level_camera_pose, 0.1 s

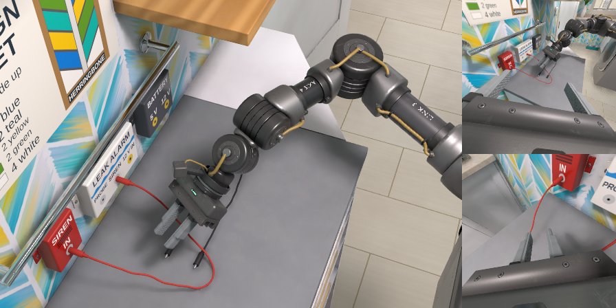R -141 1037 679, -65 62 -45, -57 0 82, 28. L -133 864 369, -6 30 95, 98 20 0, 110. Camera 2020, -1 76 65, 100 2 0
R465759420435562455443500582028 L467716342494530595598520500110

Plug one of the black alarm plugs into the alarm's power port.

R469762421444562445430500571028
